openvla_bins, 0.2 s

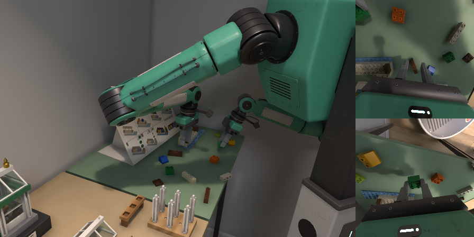R 202 108 1227, -43 84 33, 3 38 -92, 31. L 33 95 1148, -7 93 36, -56 26 -79, 34. Base. Camera 608, 7 -92 -38

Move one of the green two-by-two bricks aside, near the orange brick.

128 131 134 126 132 129 48 132 146 86 129 147 135 78 128 128 128
